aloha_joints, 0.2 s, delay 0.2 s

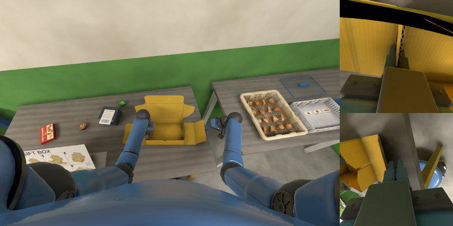R joints 16 12 73 33 -90 -18, 509 -210 826, 9 55 -83, 4 -84 -55, 8. L joints -6 7 82 0 -89 8, 470 176 797, -1 0 -100, 4 -100 0, 6. Torso joints 756. Base. Camera 97 5 1668, 53 3 -85, 6 -100 0
[-0.102, 0.115, 1.431, 0.000, -1.555, 0.138, 0.07, 0.279, 0.213, 1.278, 0.584, -1.571, -0.318, 0.08, 0.756, 0.000, 0.000, 0.000]

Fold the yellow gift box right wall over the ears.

[-0.101, 0.120, 1.392, -0.001, -1.524, 0.135, 0.00, 0.235, 0.291, 1.105, 0.515, -1.566, -0.339, 0.00, 0.756, 0.000, 0.000, -0.001]
